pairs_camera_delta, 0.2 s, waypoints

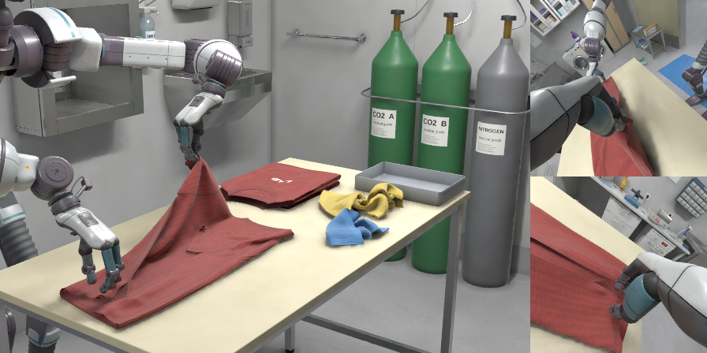R -369 231 1693, 0 96 28, 81 17 -56, 34, tips 21 31 153, 30 85 154, 6 85 155. L -200 -60 2053, 0 96 29, 59 -23 77, 0, tips 20 -49 153, 32 -60 154, 6 -63 154. Base. Camera 764, 0 -96 -29

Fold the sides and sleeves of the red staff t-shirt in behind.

R: position x=+1 y=+1 z=+2 rotation rx=+0.3 ry=-0.8 rz=-0.4 grip=+1 thumb thumb_x=+0 thumb_y=-1 thumb_z=-1 index index_x=+0 index_y=+0 index_z=+1 middle middle_x=+0 middle_y=+0 middle_z=+0 | L: position x=+0 y=+1 z=-1 grip=+1 thumb thumb_x=+4 thumb_y=-28 thumb_z=-11 index index_x=-3 index_y=+17 index_z=-8 middle middle_x=+1 middle_y=+9 middle_z=-4 | base forward=+0 left=+0 turn_left=+0.0
